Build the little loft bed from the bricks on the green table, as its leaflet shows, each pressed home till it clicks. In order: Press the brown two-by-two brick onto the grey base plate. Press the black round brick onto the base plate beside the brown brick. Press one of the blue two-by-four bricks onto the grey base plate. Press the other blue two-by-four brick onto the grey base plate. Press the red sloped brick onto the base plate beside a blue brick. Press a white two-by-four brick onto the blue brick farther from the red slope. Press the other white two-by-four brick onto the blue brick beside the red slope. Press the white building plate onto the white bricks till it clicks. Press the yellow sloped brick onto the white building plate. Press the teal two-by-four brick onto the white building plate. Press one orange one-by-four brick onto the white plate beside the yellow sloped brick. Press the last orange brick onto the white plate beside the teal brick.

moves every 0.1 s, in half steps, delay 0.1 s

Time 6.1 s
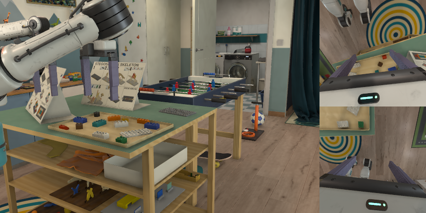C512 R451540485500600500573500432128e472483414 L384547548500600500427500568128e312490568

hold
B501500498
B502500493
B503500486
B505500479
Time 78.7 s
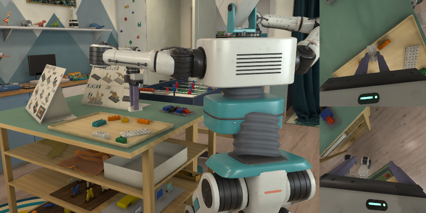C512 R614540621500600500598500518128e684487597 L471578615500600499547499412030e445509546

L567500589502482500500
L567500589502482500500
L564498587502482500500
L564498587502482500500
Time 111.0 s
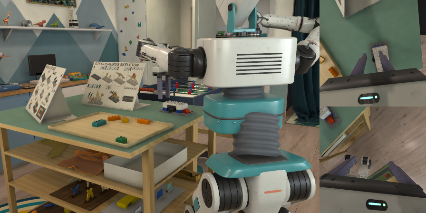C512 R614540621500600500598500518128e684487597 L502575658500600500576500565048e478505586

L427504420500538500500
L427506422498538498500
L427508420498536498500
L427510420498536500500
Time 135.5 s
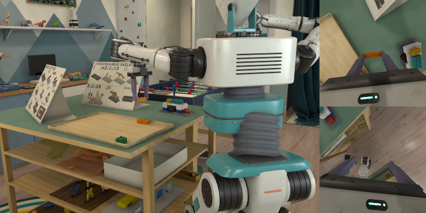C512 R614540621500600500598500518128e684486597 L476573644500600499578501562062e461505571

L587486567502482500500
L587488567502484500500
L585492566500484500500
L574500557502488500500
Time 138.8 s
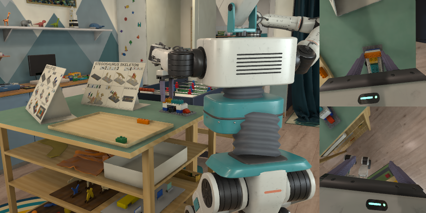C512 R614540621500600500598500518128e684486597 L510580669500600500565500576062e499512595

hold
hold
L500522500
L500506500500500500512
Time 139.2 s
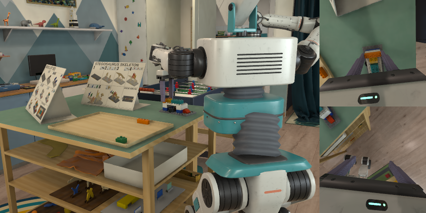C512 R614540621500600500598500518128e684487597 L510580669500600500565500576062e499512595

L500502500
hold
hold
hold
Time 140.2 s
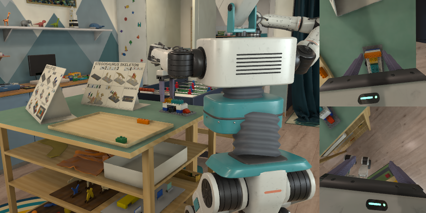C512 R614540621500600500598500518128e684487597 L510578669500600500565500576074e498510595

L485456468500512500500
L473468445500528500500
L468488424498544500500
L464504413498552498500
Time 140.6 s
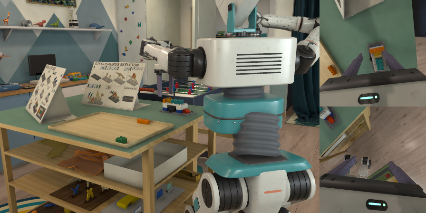C512 R614540621500600500598500518128e684487597 L506571660499600501576500565080e480504587

L461512409498558498500
L459516407498560498500
L459516407498560500500e426500427
L459516407498560500500
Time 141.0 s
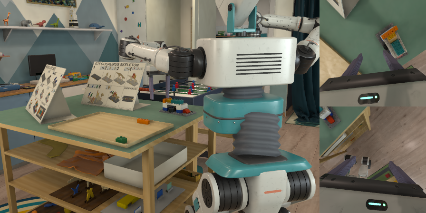C512 R614540621500600500598500518128e684487597 L497573641500600501596500528080e461504571

L461516407498560498500
L461516407498560498500
L459516407498560500500
L459518409498558500500
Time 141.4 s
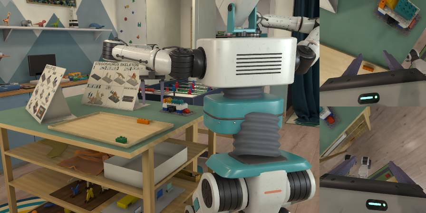C512 R614540621500600500598500518128e684487597 L488576621500600501599500483080e448507553

L462522413498554500500
L468526426498542500500
L475530443498528500500
L484528464498514500500
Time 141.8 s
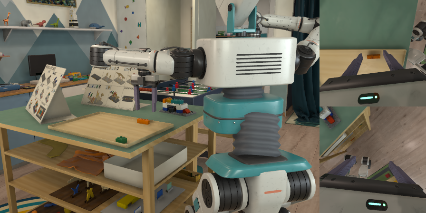C512 R614540621500600500598500518128e684487597 L480581604500600501586501450080e442511537

L493522483
L497514494
hold
L500500500
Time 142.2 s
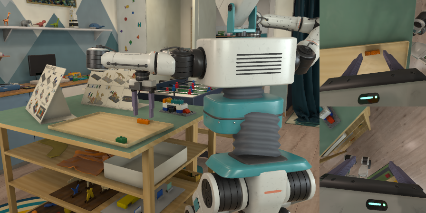C512 R614540621500600500598500518128e684487597 L479585600500600500584500446080e442513535

hold
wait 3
L500498502
hold
hold
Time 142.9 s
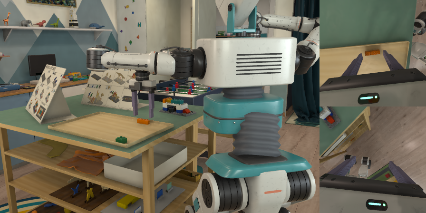C512 R614540621500600500598500518128e684487597 L479585600500600500584500446080e442512535

hold
L498512500
L496526501
L498532500
L500530500500500500471e501502504
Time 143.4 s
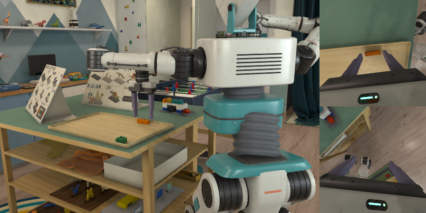C512 R614540621500600500598500518128e684487597 L478589600500600500584500446080e442514535

L500518502e500496502
L500508500
hold
L500500500
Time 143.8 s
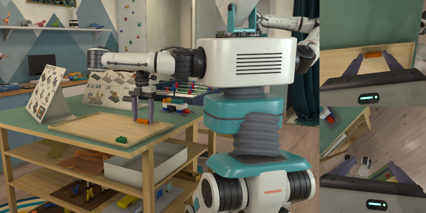C512 R614540621500600500598500518128e684487597 L479592600500600500584500446063e442513536

hold
hold
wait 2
L500484500
L502466502
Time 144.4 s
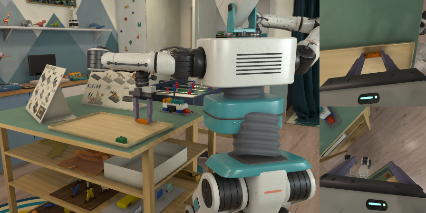C512 R614540621500600500598500518128e684487597 L478592600500600500584500446062e442513536

L514446512500494500500
L528434526498482500500
L548442547498462500500
L567460566500444500500
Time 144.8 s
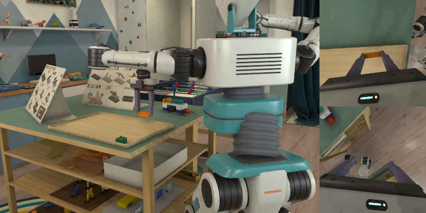C512 R614540621500600500598500518128e684487597 L483580605500600500589500455062e444509543

L577474575500436500500e541472595
L579480579502434500500e551474595
L579484577502432500500e556478588
L579484577502432500500e564482585
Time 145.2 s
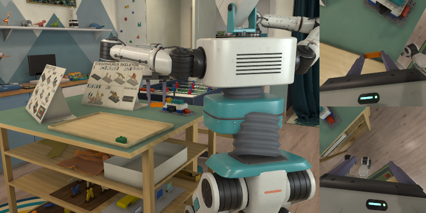C512 R614540621500600500598500518128e684487597 L497574619500600499600500495062e452504559

L579484577502434500500e569484578
L579484577502434500500e577488575
L577486577502432500500e582488568
L575490575502436500500
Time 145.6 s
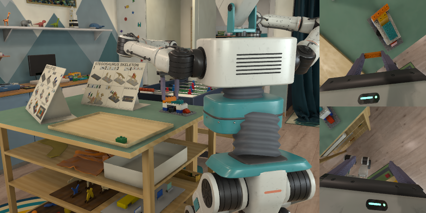C512 R614540621500600500598500518128e684487597 L515571635500600499590501544062e468501577

L565498567502450500500
L553508552502466500500
L534516533502482500500
L515518516
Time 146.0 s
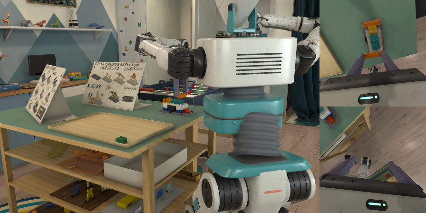C512 R614540621500600500598500518128e684487597 L530571650500600499566501576062e487501590

L503512506
hold
hold
hold
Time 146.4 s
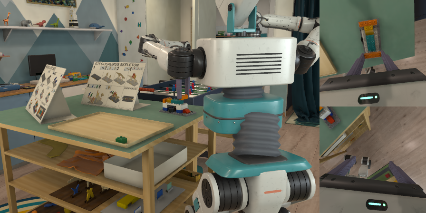C512 R614540621500600500598500518128e684487597 L531573651500600500565500576062e488502590

L500512500
L500524500
L498528500
L496522503
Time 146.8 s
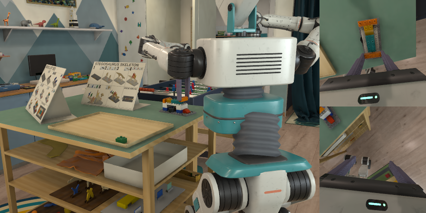C512 R614540621500600500598500518128e684487597 L531577651500600500565500576062e487504590

L498516502
L500512500
L500508500
hold
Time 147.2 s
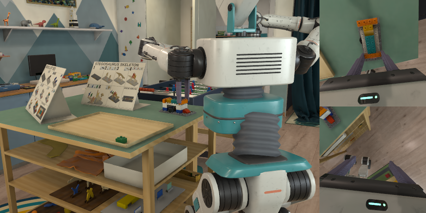C512 R614540621500600500598500518128e684487597 L531579651500600500565500576062e487505591

hold
L498500498
L497498496
L500498498
L500500500
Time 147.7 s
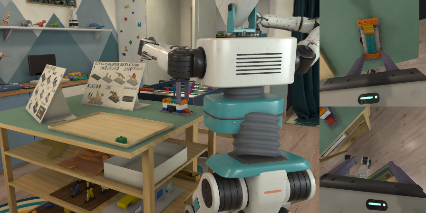C512 R614540621500600500598500518128e684487597 L531579651500600500565500576062e487505590

L500504500
L500508500
L500512500
L500520500
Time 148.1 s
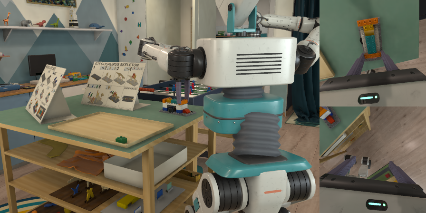C512 R614540621500600500598500518128e684487597 L531580651500600500565500576062e487506590

L500530500
L500534500
L500536500
hold
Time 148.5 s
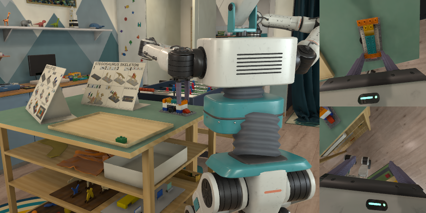C512 R614540621500600500598500518128e684486597 L531580651500600500565500576062e487506591

hold
L500518500
L500504500500500500512
L500500500
hold
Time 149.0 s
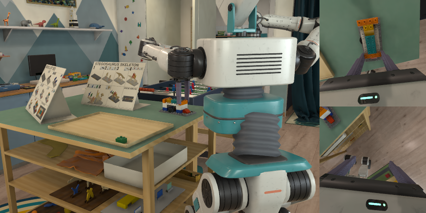C512 R614540621500600500598500518128e684487597 L531580651500600500565500576062e487506591

hold
hold
hold
hold
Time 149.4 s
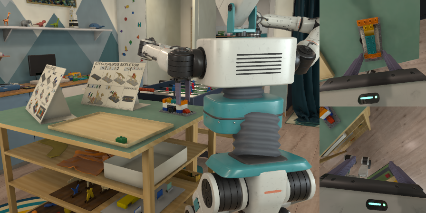C512 R614540621500600500598500518128e684487597 L531580651500600500565500576074e487506591

hold
L500486500
L500470498500500500540
L503444491500500500540
L507424483500500500540
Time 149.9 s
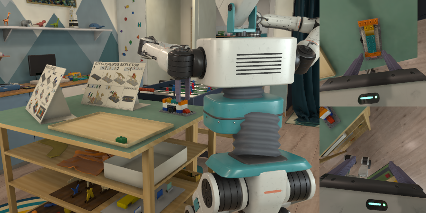C512 R614540621500600500598500518128e684487597 L531574650500600500565500576074e487503590

L514418463500500500540
L520426448500500500540
L522442446500500500535
L519458451
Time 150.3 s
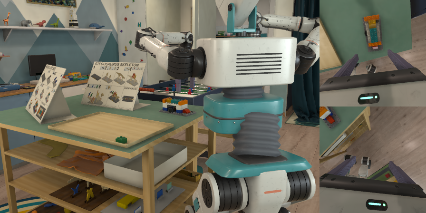C512 R614540621500600500598500518128e684487597 L535558641500600501565499576114e483494586

L513472464
L507484479
L505494491
hold
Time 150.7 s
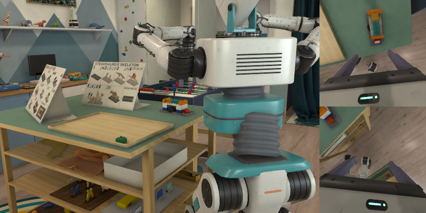C512 R614540621500600500598500518128e684487597 L537554635500600501565500576118e482491584

hold
hold
hold
hold
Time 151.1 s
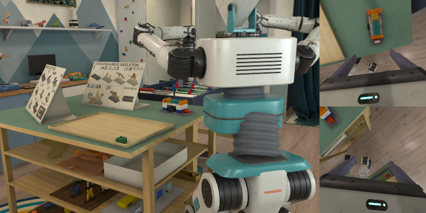C512 R614540621500600500598500518128e684487597 L537554635500600500565500576128e482491584

hold
hold
hold
hold
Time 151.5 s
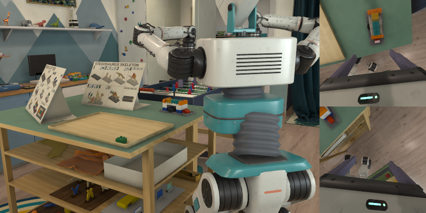C512 R614540621500600500598500518128e684487597 L537554635500600500565500576128e482491584

done
